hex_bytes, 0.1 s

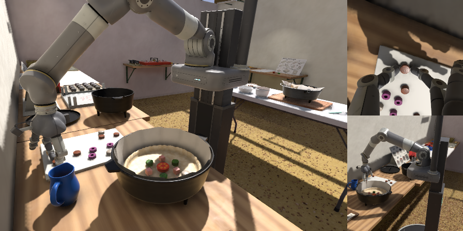R -401 404 593, -1 100 1, -79 -1 62, 27, tips 0 -26 175, 30 121 160, 0 24 178, -30 125 157. Base. Camera 439, 2 35 94, 100 -5 0

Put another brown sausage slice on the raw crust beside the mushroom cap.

800800800800800800DFA80081E8058008008008007DF800800800800800800800
